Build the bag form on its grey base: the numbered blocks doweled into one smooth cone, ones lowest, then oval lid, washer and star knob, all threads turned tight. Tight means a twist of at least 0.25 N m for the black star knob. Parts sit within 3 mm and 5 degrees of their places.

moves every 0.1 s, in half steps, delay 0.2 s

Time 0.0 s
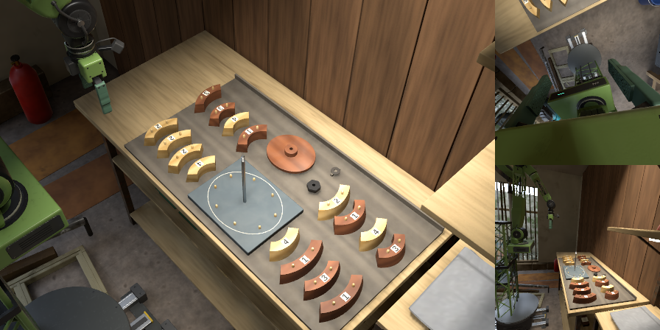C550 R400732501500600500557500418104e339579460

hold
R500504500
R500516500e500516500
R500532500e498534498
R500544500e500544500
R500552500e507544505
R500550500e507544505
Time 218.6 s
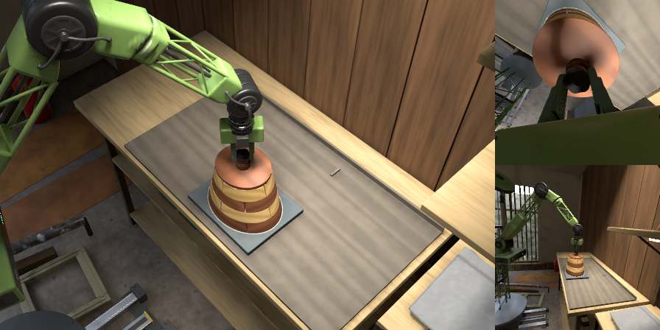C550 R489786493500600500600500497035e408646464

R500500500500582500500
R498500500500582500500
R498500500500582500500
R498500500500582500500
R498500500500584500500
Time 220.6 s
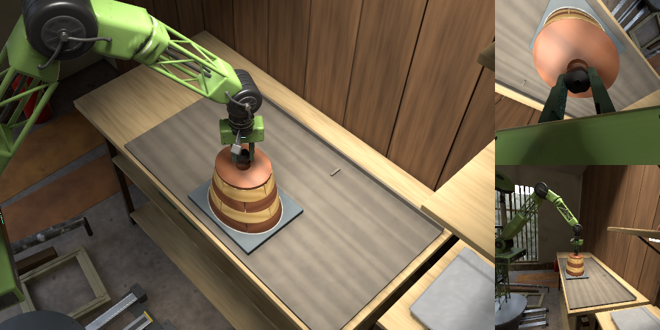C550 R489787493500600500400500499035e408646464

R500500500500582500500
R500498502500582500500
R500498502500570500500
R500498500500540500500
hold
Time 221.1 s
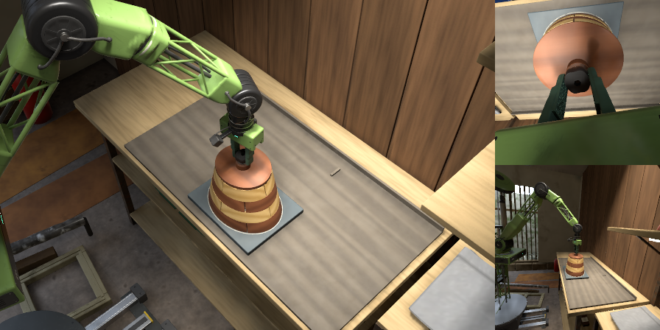C550 R489787493500600500428500569035e408646464

hold
hold
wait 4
R500496500500500500516
hold
hold
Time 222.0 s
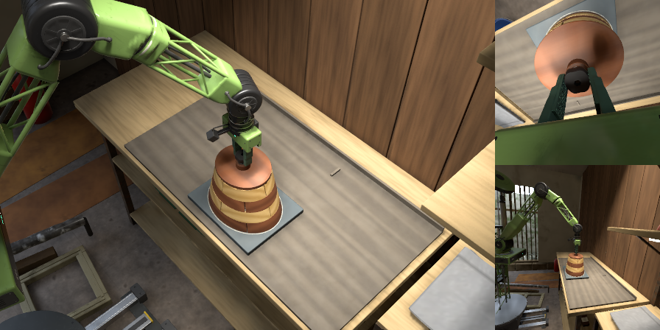C550 R489787493500600500441500581035e408646464

hold
R500502500
hold
R500500500500486500500
R500500500500454500500
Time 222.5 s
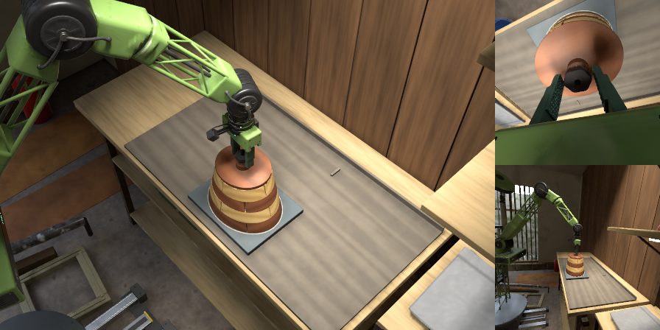C550 R489786493500600500441500581051e408646464

R500500500500428500500
R500500500500420500500
R500500500500418500500
R500500500500418500500
R500500500500418500500
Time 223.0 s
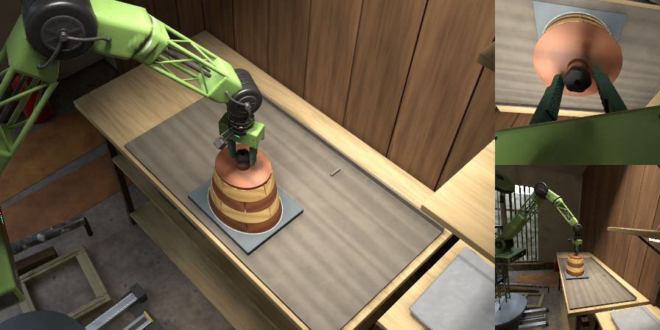C550 R489786493500600500408500540051e408646464

R500500500500418500500
R500500500500418500500
R500500500500418500500
R500500500500416500500
R500500500500416500500
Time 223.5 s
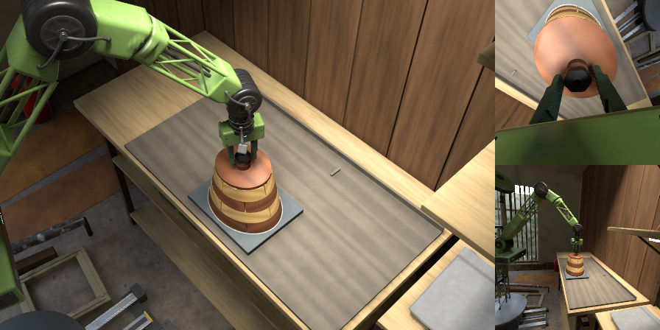C550 R489786493500600500407500464051e408646464

R500500500500418500500
R500500500500418500500
R500500500500418500500
R500500500500418500500
R500500500500418500500
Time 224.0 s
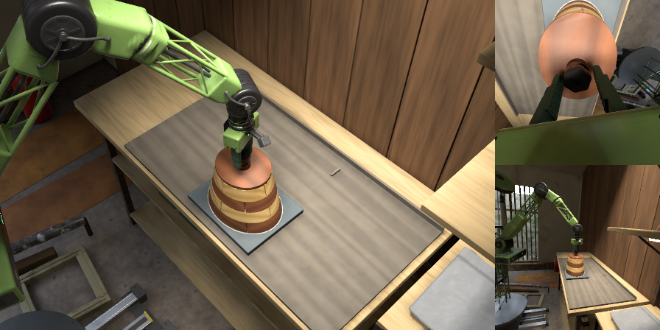C550 R489786493500600500459500409051e408646464

R500500500500418500500
R500500500500418500500
R500500500500418500500
R500500500500416500500
R500500500500416500500
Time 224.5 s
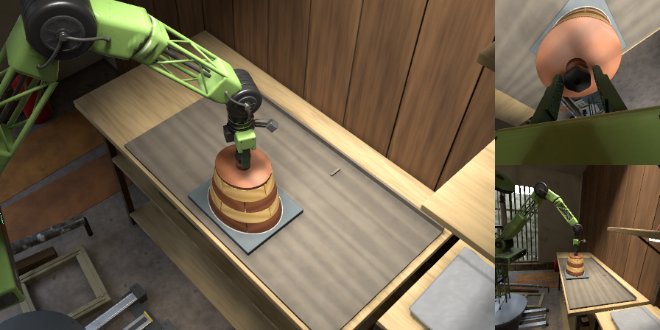C550 R489786493500600500541500409051e408646464

R500500500500418500500
R500500500500418500500
R500500500500418500500
R500500500500418500500
R500500500500418500500
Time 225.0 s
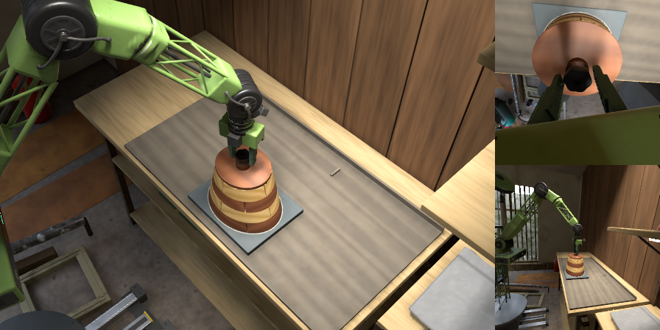C550 R489786493500600500590500457051e408646464

R500500500500418498500
R500500500500418498500
R500500500500418500500
R500500500500418500500
R500500500500416500500
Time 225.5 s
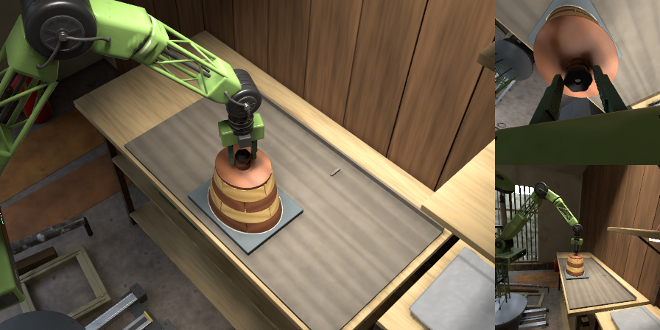C550 R489786493500600500595500532051e408646464

R500498500500416500500
R502500500500418500500
R500502500500436500500
R500500500500470500500
R500500500
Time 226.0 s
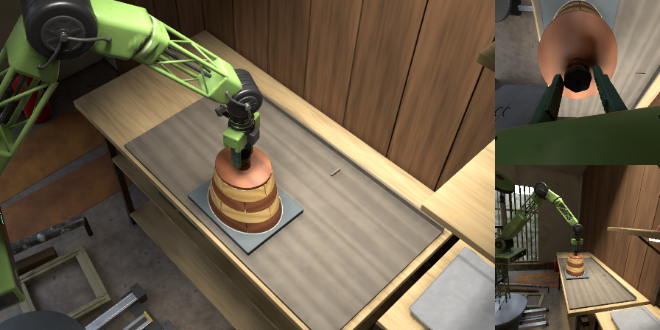C550 R489786493500600500547500588051e408646464

R500500500500500500500
hold
R500500500500500500473
hold
hold
hold
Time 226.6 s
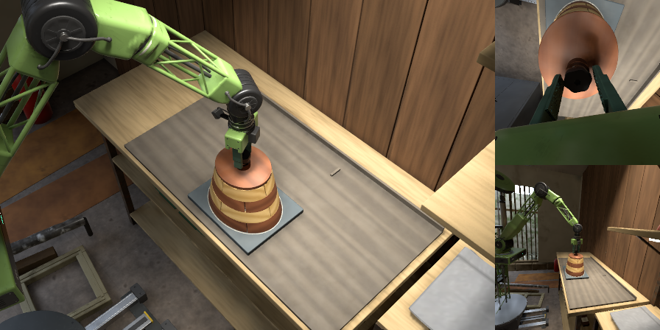C550 R489786493500600500540500592042e408646464

hold
hold
R500500500500518500500
R500500500500550500500
R500500500500574500500
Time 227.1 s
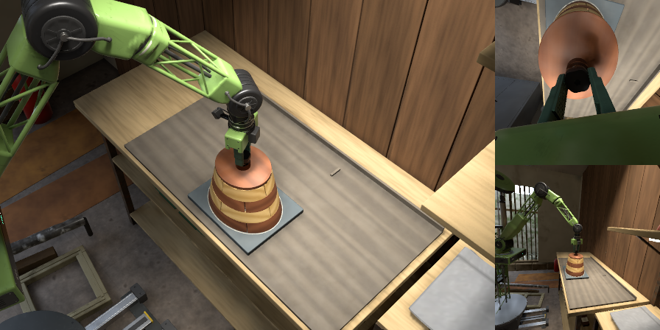C550 R489786493500600500540500592035e408646464

R500500500500580500500
R500500500500580500500
R500500500500580500500
R500500500500582500500
R500500500500582500500
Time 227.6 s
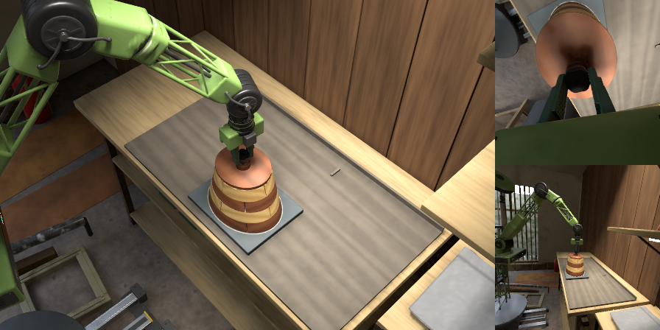C550 R489786493500600500586500551035e408646464

R500500500500580500500
R500500500500580500500
R500500500500582500500
R500500500500582500500
R500500500500580500500
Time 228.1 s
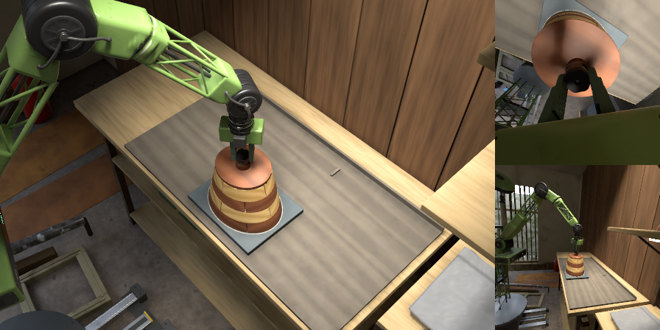C550 R489787493500600500598500478035e408646464

R498500500500580500500
R498500500500580500500
R498500500500580500500
R498500500500582500500
R498500500500582500500
